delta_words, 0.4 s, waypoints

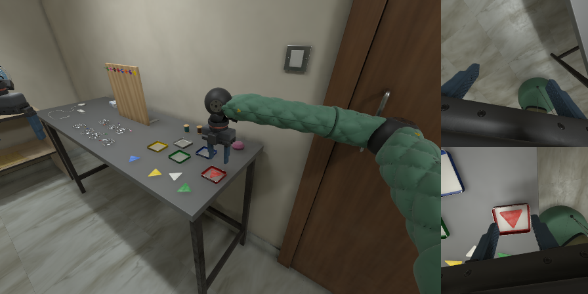R -5 376 566, 0 100 0, 86 0 -50, 53. L -595 247 479, 0 100 0, 99 0 17, 110. Camera 451, 0 50 86, 100 0 0

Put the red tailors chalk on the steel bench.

R left 8 down 63 away 2 cw 6 L near 1 tipaway 0
